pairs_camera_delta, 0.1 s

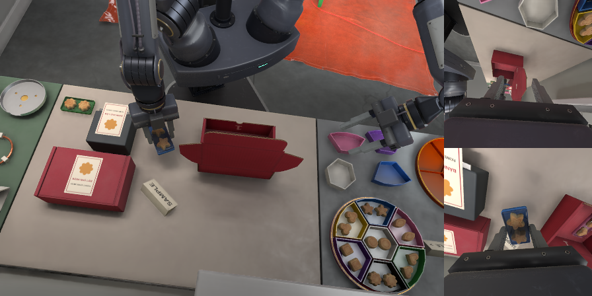R -167 -33 791, -1 60 80, 94 -27 21, 49. L 317 -23 722, -75 35 56, 12 90 -41, 60. Base. Camera 811, 7 -42 -90

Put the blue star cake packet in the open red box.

R: position x=+41 y=-22 z=+19 rotation rx=+0.0 ry=+4.4 rz=+8.5 grip=-2 | L: position x=+0 y=+0 z=+0 | base forward=+0 left=+0 turn_left=+0.0
